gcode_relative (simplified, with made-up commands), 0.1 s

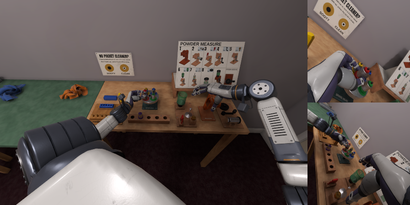R 577 149 1056, 0 34 -94, -1 94 34, 96, tips 15 -12 123, 21 106 124, 4 106 125, -13 107 122, -28 104 102. L 497 484 953, 93 -34 -15, -34 -94 4, 9, tips 14 -31 124, 15 -65 125, 7 -45 63, -10 -42 56, -22 -42 51. Base. Head 42 47. Camera 110 54 1484, 51 46 -73, 67 -74 0

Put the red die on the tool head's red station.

T2 G91 G1 X0.0 Y0.0 Z-2.6 A0.0 B0.0 C0.0 S0.0
T2 M100 (thumb) 1.1 -1.1 -0.6
T2 M100 (ring) 0.2 -0.9 -0.7
